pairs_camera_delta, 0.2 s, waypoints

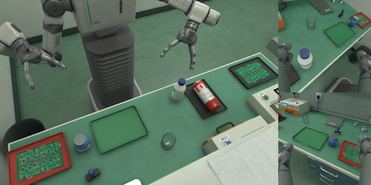R -380 -72 779, 67 74 -1, -63 57 -53, 126, tips 0 -75 146, 12 74 147, -12 74 147. L 179 -150 873, -37 92 10, -93 -37 0, 126, tips 0 75 145, 12 -74 147, -12 -74 147. Camera 886, 3 -56 -83

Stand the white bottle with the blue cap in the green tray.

R: position x=+1 y=+0 z=+0 rotation rx=-0.1 ry=+0.0 rz=-0.1 | L: position x=-16 y=+14 z=+8 rotation rx=+7.1 ry=-1.3 rz=-2.3
